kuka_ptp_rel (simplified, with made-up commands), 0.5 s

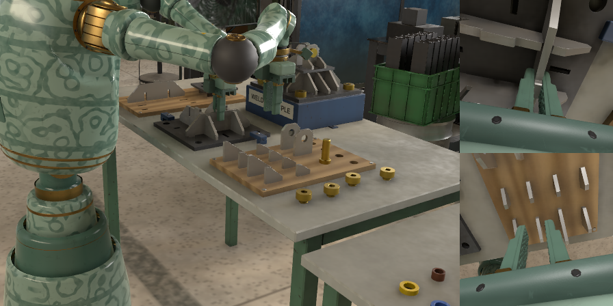R joints 83 66 -70 111 128 -121 -95, 449 -344 981, -1 -1 -100, 0 -100 1, 24. L joints 104 -4 -116 77 124 -77 99, 468 -60 881, 0 0 -100, 0 -100 0, 8. Torso joints 305. Base. Camera -385 -1453 1376, 51 79 -35, 85 -53 2

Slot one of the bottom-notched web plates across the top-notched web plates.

R: PTP_REL {A1 -0.02, A2 -0.04, A3 0.00, A4 -0.09, A5 -0.02, A6 0.00, A7 -0.05}
L: PTP_REL {A1 -0.51, A2 -0.20, A3 -0.10, A4 -0.64, A5 -0.16, A6 0.05, A7 -0.36}
L: GRIP(19.9)
